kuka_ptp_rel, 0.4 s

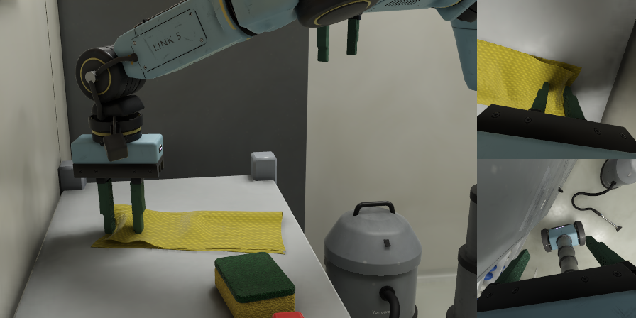R joints 87 13 -78 105 -89 102 -87, 356 11 1133, 0 0 -100, 0 -100 0, 110. L joints -43 96 17 76 101 -66 111, 326 646 973, -1 -1 -100, 83 56 -1, 28. Torso joints 391. Camera -294 1190 1314, 59 -76 -29, -79 -61 -1

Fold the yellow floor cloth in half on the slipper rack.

R: PTP_REL {A1 0.01, A2 -0.02, A3 0.00, A4 0.04, A5 0.01, A6 0.01, A7 0.05}
L: PTP_REL {A1 1.71, A2 -1.36, A3 -0.23, A4 0.78, A5 -1.46, A6 -1.56, A7 0.31}
L: GRIP(22.4)
